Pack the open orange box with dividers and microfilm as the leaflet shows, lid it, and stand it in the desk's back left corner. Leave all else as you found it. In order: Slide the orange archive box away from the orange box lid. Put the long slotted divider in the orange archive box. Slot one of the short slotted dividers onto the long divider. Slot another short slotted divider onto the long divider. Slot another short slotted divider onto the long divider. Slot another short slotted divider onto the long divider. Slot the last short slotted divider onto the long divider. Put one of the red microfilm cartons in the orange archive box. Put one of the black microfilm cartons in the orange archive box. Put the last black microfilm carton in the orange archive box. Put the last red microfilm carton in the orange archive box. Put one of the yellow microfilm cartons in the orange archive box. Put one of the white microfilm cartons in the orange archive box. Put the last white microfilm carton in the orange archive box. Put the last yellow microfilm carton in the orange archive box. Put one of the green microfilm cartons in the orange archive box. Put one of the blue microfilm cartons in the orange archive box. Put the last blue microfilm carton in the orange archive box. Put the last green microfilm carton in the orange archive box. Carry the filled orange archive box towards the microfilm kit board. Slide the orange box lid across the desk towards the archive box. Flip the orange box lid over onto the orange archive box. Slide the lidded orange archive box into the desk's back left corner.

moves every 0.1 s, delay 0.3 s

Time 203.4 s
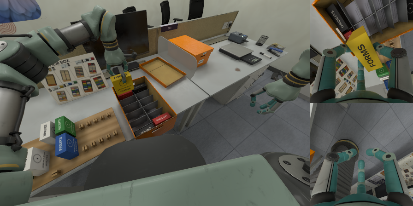C552 R619596323499600498564499423028t500478647i519511647m481511647e640537256 L452586367501600499552498415047t500539647i525486645m478485645e407534312 E490552

L499558499
L499554499
L499549499
L499544499
L499541499
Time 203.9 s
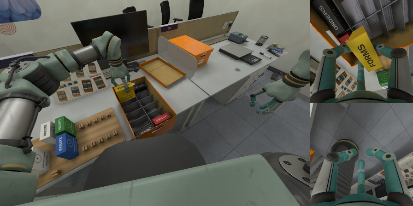C553 R619596323499600498564499424028t500478647i519511647m481511647e640537256 L451606367501600499553499415047t500539647i525486645m478485645e406547313 E490552

L499536499501501500500
L499530499
L499524499
L499518499
L499511498
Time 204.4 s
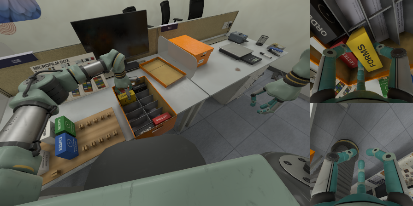C552 R619595323499600498564499423028t500478647i519511647m481511647e640537256 L451622367501600499552499415047t500539647i525486645m478485645e407558312 E490552

hold
L499501499
hold
hold
hold
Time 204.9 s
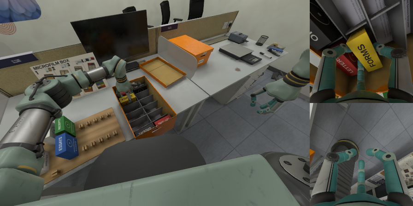C552 R619595323499600498564499423028t500478647i519511647m481511647e640537256 L451628367501600500552499414047t500539647i525486645m478485645e407562312 E490552

Lt500486496i500507499m504506498
Lt500495499i500502499m501503499
Lt500501500i501500500m499500500
Lt500502500i502499500m497500500
Lt500503500i503498500m496499500
Lt500503500i505497500m495498500
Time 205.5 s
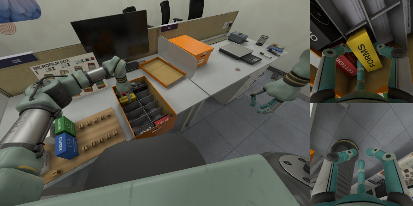C552 R619595323499600498564499423028t500478647i519511647m481511647e640537256 L451629367501600500552500414048t500540647i525486645m479485645e407563312 E490552

Lt500506500i512492501m485493501
L499499499i514491501m483492500
Lt500500499i515490501m483492500
Lt500496500i512491501m487494500
Li508493500
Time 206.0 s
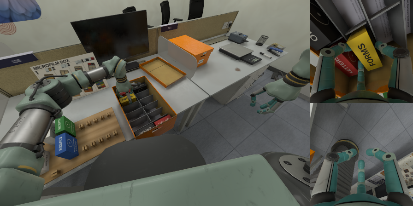C552 R619595323499600498564499423028t500478647i519511647m481511647e640537256 L451629367501600500552499414062t500547647i531484645m470481646e407563312 E490552

Lt500497500i501498500
L497497499i499499500m496497500
L497489499i498500500m498498500
L497479499i497501500m499498500
L498467499i497502500m500498500
L498458498i497502500m501500500
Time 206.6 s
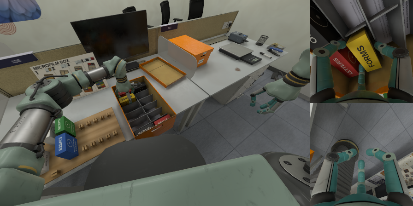C552 R619595323499600498564499423028t500478647i519511647m481511647e639537256 L451629367501600500552499414078t500544647i542475646m457477646e407563312 E490552

L498448497i498502500m501501500
L496441495500499500500m504503500
L485447489500494501500
L472459480500487501500e471480486
L456477471500481500500m502501500
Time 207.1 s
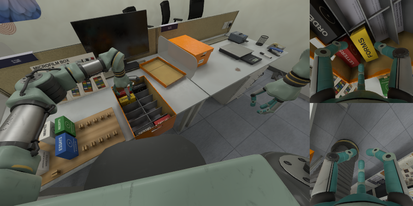C552 R619595323499600498564499423028t500478647i519511647m481511647e640537256 L451617367501600500552500414075t500543647i539477646m458475646e406555312 E490552

L446489465500477500500
L441498462500475500500
L440501461500474500500
L440502461500474500500
L440502460500474500500
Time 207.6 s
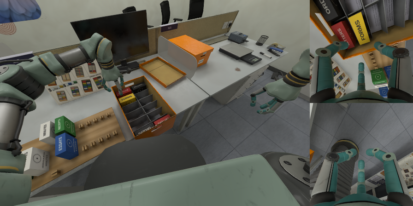C552 R619595323499600498564499423028t500478647i519511647m481511647e639537256 L440603360500600500565500424072t500543647i538478646m462478647e394547306 E490552

L439502460500474500500
L439502460499474500500e459508451
L438502460499474500500
L439502460499474500500
L439502460500474500500
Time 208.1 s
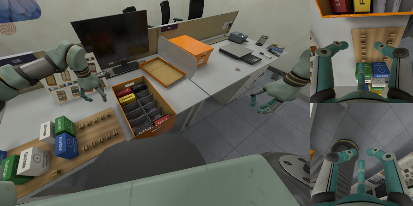C552 R619595323499600498564499423028t500478647i519511647m481511647e640537256 L418604346500600501587501450072t500543647i538478646m462478647e374549290 E490552

L439502460500474500500
L439502460500474500500
L439502460500474500500
L439502460500474500500
L439502460500474500500
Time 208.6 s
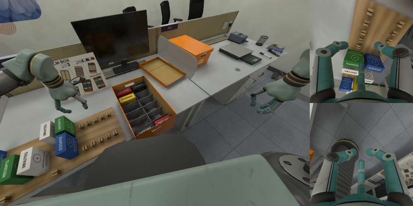C552 R619595324499600498564499423028t500478647i519511647m481511647e640537257 L394605332500600500598500483072t500543647i538478646m462478647e361551270 E490552

L439502460500473500500
L440503461500474500500
L444506464500474500500
L451510468500475500500
L463516475500478500500
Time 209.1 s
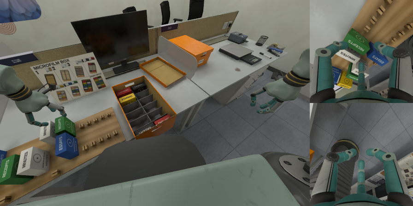C552 R619595324499600498564499423028t500478647i519511647m481511647e640538257 L371606317500600500599500517072t500543647i538478646m462478647e353551249 E490552

L476520483500482501500
L487517491
L494510495500494501500
L498503498
hold
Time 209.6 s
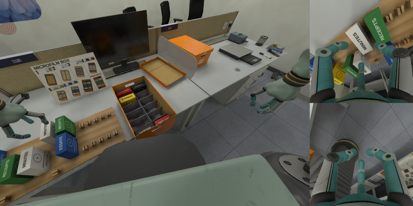C552 R619595324499600498564499423028t500478647i519511647m481511647e640538257 L354611306501600500588499547072t500543647i538478646m462478647e352551236 E490552

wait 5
L501499500
L502499500
hold
hold
hold
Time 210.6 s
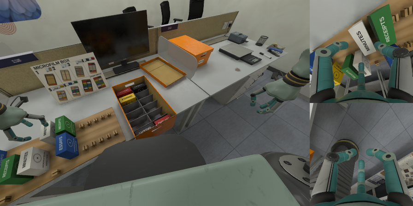C552 R619595324499600498564499423028t500478647i519511647m481511647e640538257 L352614305500600500586500552072t500543647i538478646m462478647e351551234 E490552

hold
L500506500
L500514500500501499500
L500520500
L500523500
L501523500
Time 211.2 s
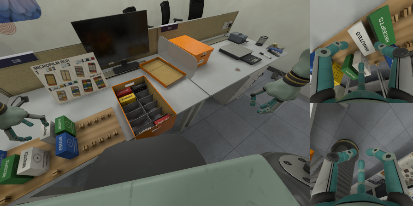C552 R619595324499600498564499423028t500478647i519511647m481511647e640538257 L353614305500600500586500552072t500543647i538478646m462478647e351551235 E490552

L500522499
L500521499
L500518499
L501513499
L501507499
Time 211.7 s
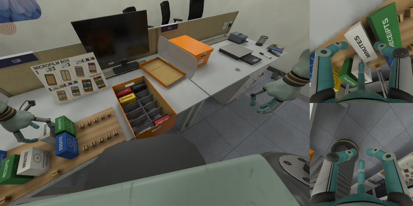C552 R619595324499600498564499423028t500478647i519511647m481511647e640538257 L353622306501600500586499551072t500543647i538478646m462478647e352553236 E490552

hold
Lt500501500
hold
hold
Lt500496500i496502500m504502500
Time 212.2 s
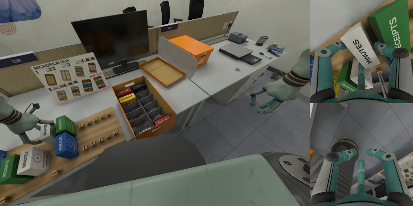C552 R619595324499600498564499423028t500478647i519511647m481511647e640538257 L353627306501600500586499551071t500543647i538478646m462478647e352555236 E490552

Lt500495500
Lt500495500i496502500m504503500
Lt500495500i496503500m504503500
Lt500495500i496503500m504503500
Lt500500499i496503500m504503500
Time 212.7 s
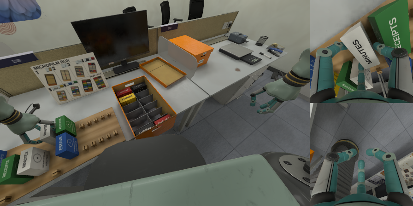C552 R619595324499600498564499423028t500478647i519511647m481511647e640538257 L353628306501600500586499551065t500539647i535479647m465479647e352555236 E490552

Lt500501500i501500500m504503500
Li501500500m505503500
Lt500499500i498501500m501501500
Lt500492498i491505498m506504498
Lt500487497i485509496m512508496
Lt500485496i484510494m516510494
Lt500485496i489510496m513510495
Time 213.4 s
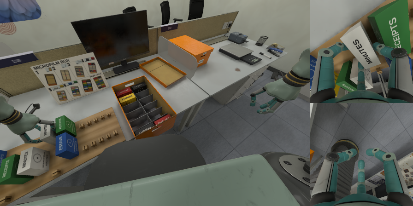C552 R619595324499600498564499423028t500478647i519511647m481511647e640538257 L353628306501600500586499551060t500540647i533481647m470482647e352555236 E490552

Lt500482495i491510496m510511495
Lt500483496i494510498m506511497
Lt500484496i495511498m505512497
hold
Li496512497m505513497
hold
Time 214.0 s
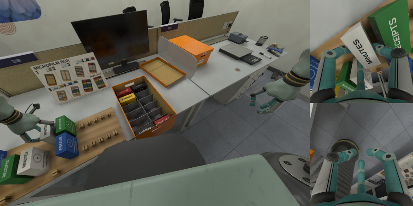C552 R619595324499600498564499423028t500478647i519511647m481511647e640538257 L353628306501600500586499551047t500537647i523483645m477483645e352555236 E490552

L500497499
L500490499i497512497m504513496
L500480499
L500466499
L500455499i498512497m502513497
L500443499
L501434500
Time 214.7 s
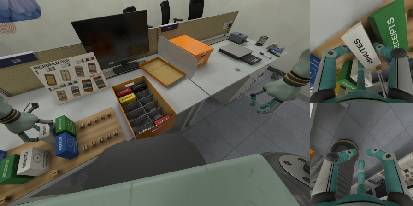C552 R619595324499600498564499423028t500478647i519511647m481511647e640538257 L353625306501600500586499551047t500539647i523485645m477485645e352554236 E490552

L505428502500501500500
L511429506500502500500
L525441515500509500500
L540458524499515500500
L553473533499521500500
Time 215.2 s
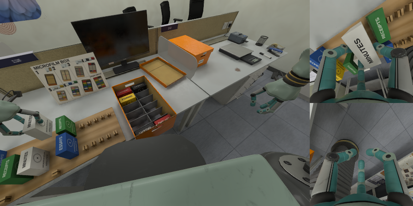C552 R619595324499600498564499423028t500478647i519511647m481511647e640538257 L353603306500600500586499550047t500539647i523485645m477485645e352550235 E490552

L560482537499523500500t500482495i499512498
L563487539500523500500
L565489539500523499500
L565491539500522499500
L565492539500521499500
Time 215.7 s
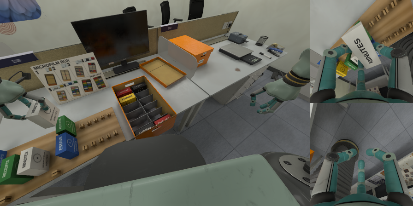C552 R619595324499600498564499423028t500478647i519511647m481511647e640538257 L369589316500600499595500531047t500539647i524486645m477485645e353546248 E490552

L565493539501520499500
L565493540501519499500
L563494538501520499500
L561495537500521500500
L560496536500524500500
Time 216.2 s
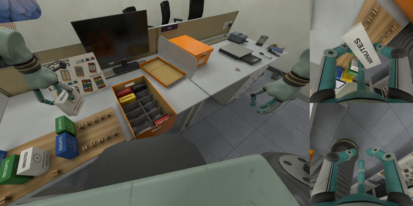C552 R619595324499600498564499423028t500478647i519511647m481511647e640537257 L394586332501600499600499503047t500539647i524486646m477486645e361544269 E490552

L559496536500525500500
L560496537501526499500
L561497538501526499500e551495547
L563497538501526499500e556496546
L564497539501526499500
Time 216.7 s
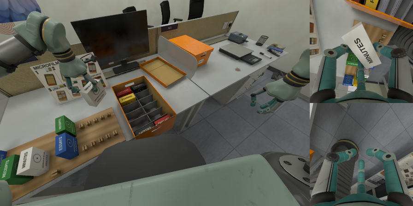C552 R619595323499600498564499423028t500478647i519511647m481511647e640537256 L417585346501600498596499473047t500539647i524486646m477486645e375541290 E490552

L564498539500525499500
L564498539500525499500
L564498539501524499500
L564498539501524499500
L561497537501523499500
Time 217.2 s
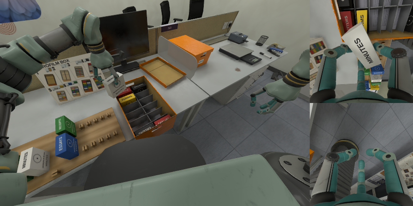C552 R619595323499600498564499424028t500478647i519511647m481511647e640537256 L442585362501600498582498443047t500539647i524486646m477486645e395538307 E490552

L557497534501521500500
L547498528501518500500
L537498522501514500500
L522498513
hold
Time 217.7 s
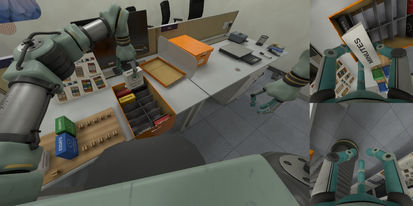C553 R619595323499600498564499423028t500478647i519511647m481511647e639537256 L465584376501600497561497421047t500539647i524486646m477486645e424534317 E490552

L503498501
Lt500481494i499511497m501511498
hold
hold
hold
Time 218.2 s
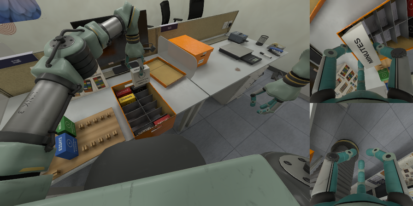C553 R619595323499600498564499423028t500478647i519511647m481511647e639537256 L473584382501600498553497415047t500539647i524486646m477486645e442533319 E490552

hold
hold
L498498495
hold
hold
L498499496
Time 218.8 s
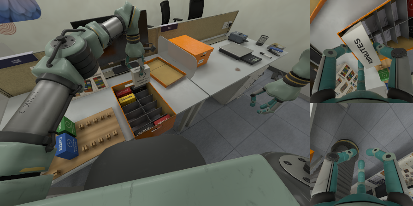C553 R619595323499600498564499423028t500478647i519511647m481511647e639537256 L473584382501600498553498415047t500539647i524486645m477485645e442533319 E490552

hold
hold
hold
L499509497502500501500
L499521496504500502500
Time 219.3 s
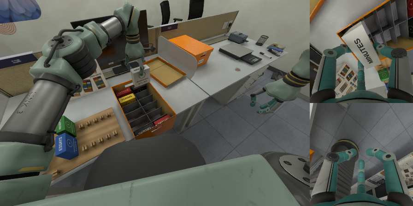C553 R619595323499600498564499423028t500478647i519511647m481511647e639537256 L473584381501600498553498415047t500539647i524486645m477485645e441533319 E490552

L498539496e486532503
L499551497e490539502
L498558498
L500558498
L499554498
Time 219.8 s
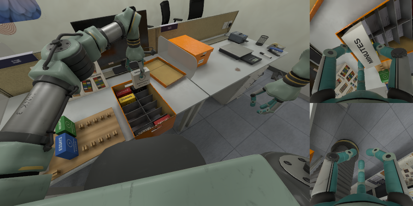C552 R619595323499600498564499423028t500478647i519511647m481511647e639537256 L473590381499600501553501415047t500539647i524486645m477485645e437537319 E490552

L499549499
L498544499
L499540499
L499535498
L500530498
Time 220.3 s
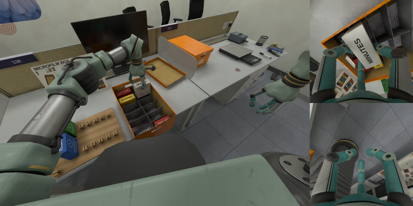C553 R619596323499600498564499423028t500478647i519511647m481511647e639537256 L472612381499600501553501415047t500539647i524486645m477485645e436552320 E490552

L500523498
L499518498
L499511498
hold
hold
